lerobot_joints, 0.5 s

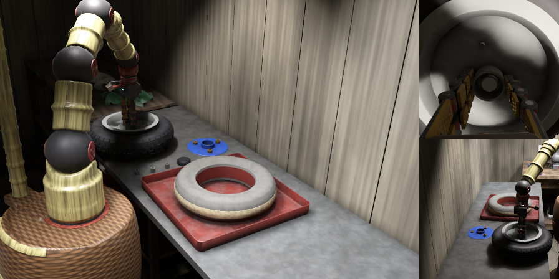R joints -34 25 27 76 0 52 53, 576 365 111, 0 0 -100, -34 -94 0, 47. Torso joints 250. Base. Camera -600 -960 849, 72 55 -42, 62 -78 3
{"j1.pos": -33.7, "j2.pos": 24.9, "j3.pos": 26.6, "j4.pos": 75.8, "j5.pos": 0.2, "j6.pos": 52.4, "j7.pos": 53.3, "grip.pos": 36, "t1.pos": 250.3, "forward.pos": 0.0, "left.pos": 0.0, "turn_left.pos": 0.0}

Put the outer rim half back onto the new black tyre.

{"j1.pos": -33.6, "j2.pos": 25.5, "j3.pos": 27.0, "j4.pos": 75.6, "j5.pos": 0.3, "j6.pos": 51.5, "j7.pos": 53.2, "grip.pos": 29, "t1.pos": 250.4, "forward.pos": 0.0, "left.pos": 0.0, "turn_left.pos": 0.0}
